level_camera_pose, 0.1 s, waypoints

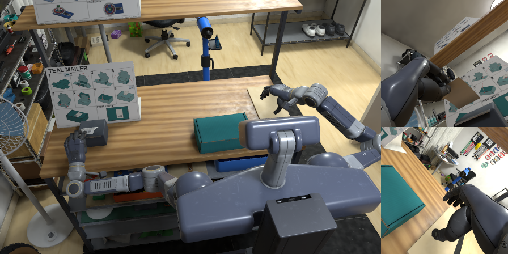R 325 844 978, -19 94 28, -53 -34 78, 71, tips 15 4 124, 21 90 125, 4 90 125, -13 90 121, -28 92 108. L -473 899 865, -12 18 98, 2 98 -18, 0, tips 16 -42 124, 24 -52 125, 4 -52 125, -12 -46 120, -27 -49 109. Base. Camera 1926, -2 71 71, 100 2 0
R581711495481594528447466578071t500500500i500500500m500500500r500500500l500500500 L382725466488518598502598482000t500500500i500500500m500500500r500500500l500500500 B500500500

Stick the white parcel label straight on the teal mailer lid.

R581711494481594528447466578070i499500500 L382725466488519597503598481000t502482493i497513494m501507497l499499500 B501500500
